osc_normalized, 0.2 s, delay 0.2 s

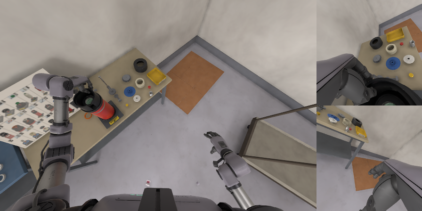R 230 -340 173, 0 0 -100, 99 15 0, 96, tips 15 -12 123, 26 105 124, 5 106 125, -16 106 122, -40 102 103. L 529 443 331, -10 5 -99, -96 24 11, 6, tips 15 -33 124, 21 -54 125, 5 -54 125, -12 -43 56, -28 -40 51. Base. Camera 215 1 924, 35 1 -94, 2 -100 0

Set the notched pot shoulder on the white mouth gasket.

[0.000, 0.000, 0.000, 0.000, 0.000, 0.000, -1.00, 0.000, 0.000, 0.000, 0.000, 0.000, 0.000, 0.000, 0.000, 0.000, 0.000, 0.000, 0.000, 0.000, 0.000, 0.000, 0.000, -0.001, -0.016, 0.000, 0.000, 0.000, 1.00, 0.000, 0.000, 0.000, 0.000, 0.000, 0.000, 0.000, 0.000, 0.000, 0.000, 0.000, 0.000, 0.000, 0.000, 0.000, 0.000, 0.000, 0.000]
